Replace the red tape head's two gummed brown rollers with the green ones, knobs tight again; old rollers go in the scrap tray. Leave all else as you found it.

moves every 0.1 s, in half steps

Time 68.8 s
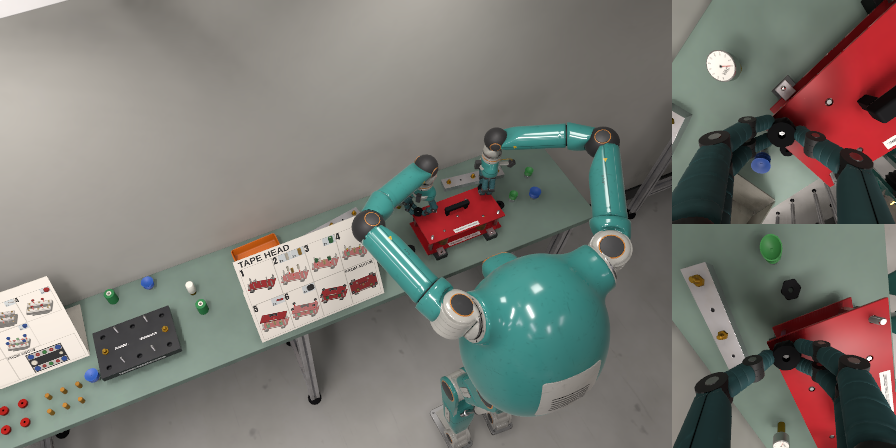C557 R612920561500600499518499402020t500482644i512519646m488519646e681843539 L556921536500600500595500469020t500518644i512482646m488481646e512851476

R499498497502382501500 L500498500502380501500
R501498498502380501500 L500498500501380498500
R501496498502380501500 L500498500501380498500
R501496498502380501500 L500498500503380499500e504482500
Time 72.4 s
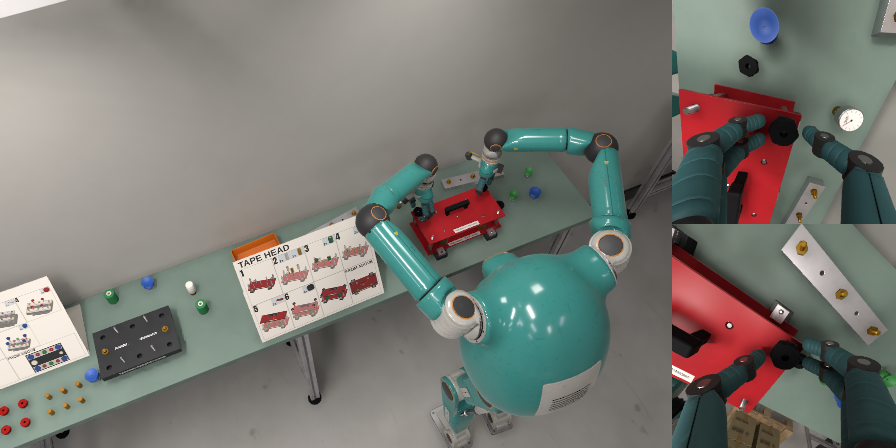C557 R612919560500600500558500581040t500471646i512528647m488528647e683850540 L556920536500600500456500590040t500529645i512472647m488472647e514844476

R500498500500618500500 L502498501500618500500
R500498500500618500500 L502498501498618499500
R499500502500618500500e497486497 L500500500497616501500
R499500502500618500500 L502500501499616502500
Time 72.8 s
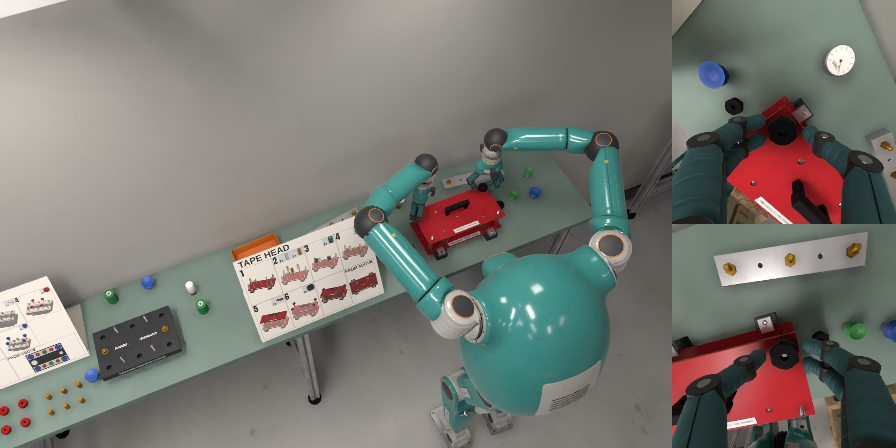C557 R612919560500600500600500507040t500471646i512528647m488528647e682848540 L556920536500600500541500591040t500529645i512472647m488472647e513847477

R499498502500616500500 L501500498499618502500
R500500500500616500500 L502500496497618501500
R499500502500618500500e497484497 L501500498497618501500e498506499
R501500503500618500500 L501500498497618501500
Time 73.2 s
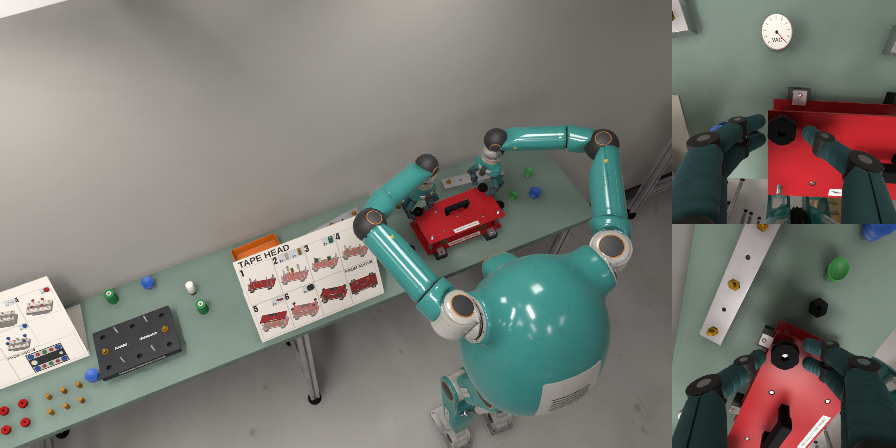C557 R612919560500600500578500437040t500471646i512528647m488528647e681845539 L556920536500600500593500538040t500529645i512472647m488472647e512850477

R502498501500618500500 L501500498498618499500
R502500501499618502500 L501500498498616499500
R502500501499618502500 L498498499499616502500
R503500499498616499500e495482496 L498500499499618502500
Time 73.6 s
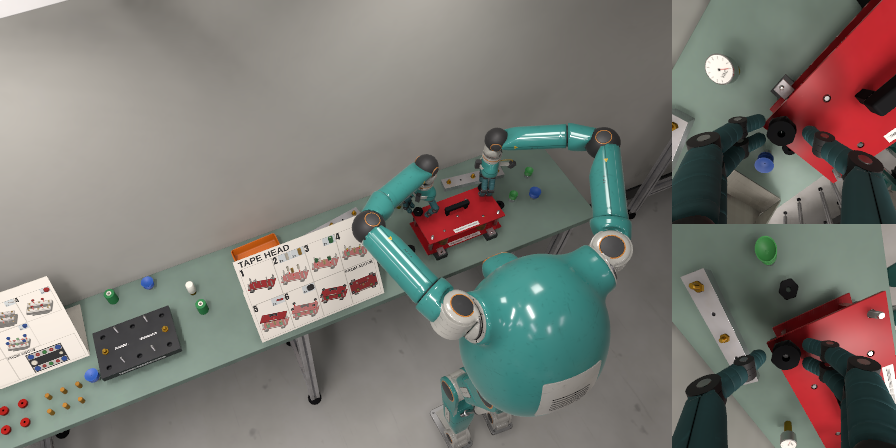C557 R612919561500600500501500400040t500471646i512528647m488528647e681843539 L556920535500600500589500454040t500529645i512472647m488472647e512852476

R501498498498616499500 L498500499497618501500
R501498498500618500500 L498500499497618501500e498502499
R501500498500618500500 L500498500498618499500
R503500499500618500500 L500498500498616499500
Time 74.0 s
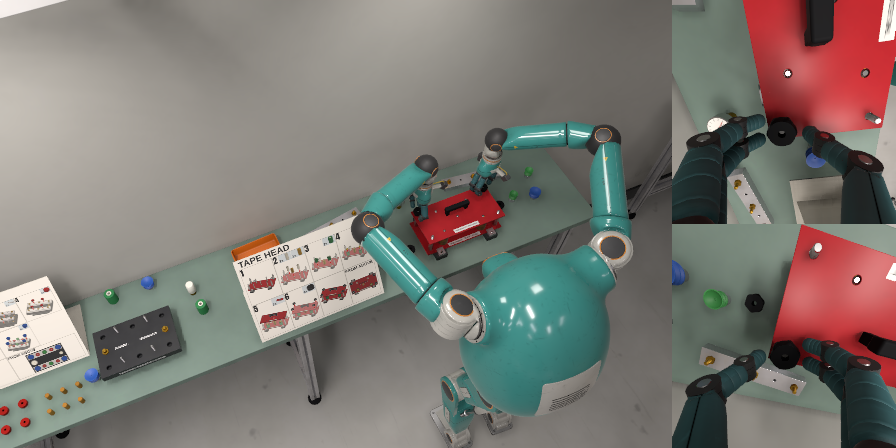C557 R612919560500600500418500443040t500471646i512528647m488528647e680839538 L556920535500600500510500401040t500529645i512472647m488472647e511853476

R500500500500610500500 L497500501499608502500
R500500500500568500500 L497502501499570502500
R500500500500526500500
hold
